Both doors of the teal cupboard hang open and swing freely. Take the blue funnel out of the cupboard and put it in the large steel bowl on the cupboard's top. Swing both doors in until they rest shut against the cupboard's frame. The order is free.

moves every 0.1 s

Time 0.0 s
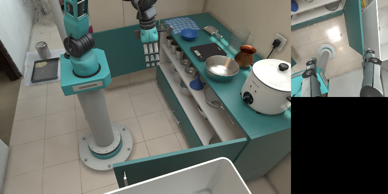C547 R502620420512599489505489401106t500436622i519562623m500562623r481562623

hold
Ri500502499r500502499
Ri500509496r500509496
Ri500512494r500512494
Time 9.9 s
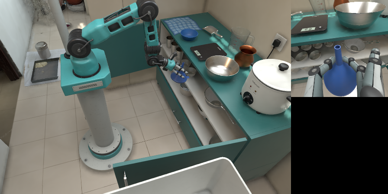C547 R555702505587546517519500402013t500484622i519576617m500512623r481576617

R504450482500504500500
R505451481500504500500
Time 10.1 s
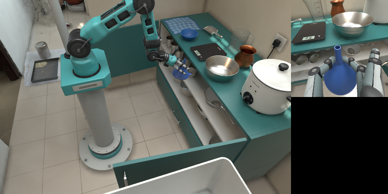C547 R555691501588546514516501401013t500484622i519576617m500512623r481576617

R505451481499503500500
R509452482499503500500
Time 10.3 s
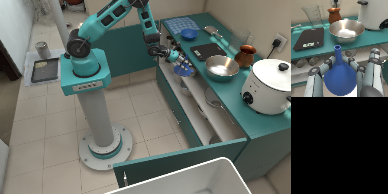C547 R557680496588546512513500401013t500484622i519576617m500512623r481576617

R515454483500504499500
R525459485501504498500
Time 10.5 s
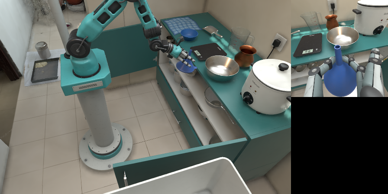C547 R561670493589545509510500401013t500484622i519576617m500512623r481576617

R535465488501503497500
R543475492500502497500
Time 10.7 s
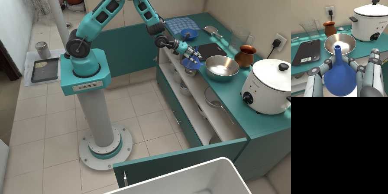C547 R569663490590543508508500400013t500484622i519576617m500512623r481576617

R549486496500502496500
R550496500500501495500
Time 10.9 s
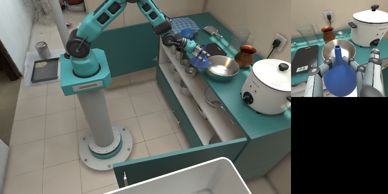C547 R580661490591541507507500400013t500484622i519576617m500512623r481576617

R550502502500500495500
R546506503500500495500
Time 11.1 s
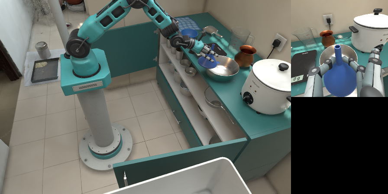C547 R591662490593537507507500400013t500484622i519576617m500512623r481576617

R539507504500500496500
R532506503501500497500
